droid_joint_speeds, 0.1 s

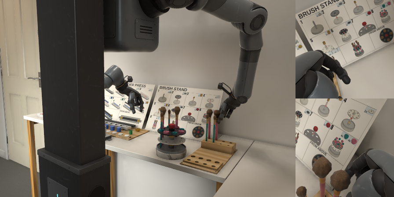R joints 74 40 -131 65 37 17 97, 625 -148 944, -24 30 -92, 91 40 -10, 9, tips 17 28 124, 25 63 126, 6 44 75, -13 40 67. L joints 15 77 -73 122 -10 -38 111, 416 209 975, 0 -26 -97, -99 -10 2, 20, tips 17 -21 123, 26 -71 124, 6 -44 75, -13 -40 67. Torso joints 885. Base. Camera -528 -605 1250, 77 61 -17, 62 -78 1

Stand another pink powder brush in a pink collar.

[-0.01, 0.06, 0.05, 0.09, -0.02, -0.05, -0.04, 0.98, 0.001, 0.022, 0.000, -0.003, -0.029, 0.001, 0.000, 0.000, 0.000, 0.000, 0.000, 0.000, -0.01, 0.00, 0.00, 0.01, -0.01, -0.01, 0.00, 0.79, 0.000, 0.000, 0.000, 0.000, 0.000, 0.000, 0.000, 0.000, 0.000, 0.000, 0.000, 0.000, 0.000, 0.000, 0.000, 0.00]
